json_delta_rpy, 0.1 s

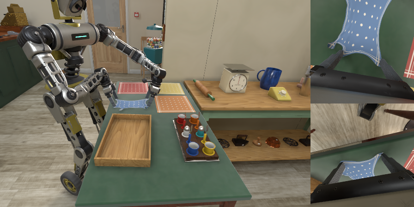R 224 104 16, 31 19 -93, -53 85 0, 109. L 413 224 15, -29 -21 -93, -57 82 0, 109. Base. Camera 909 -700 543, -38 80 -46, 89 45 4

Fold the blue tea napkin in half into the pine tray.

{"right": {"grip": 1.00}, "left": {"position": {"x": -0.1, "y": -0.2, "z": 1.0}, "grip": 1.00}}
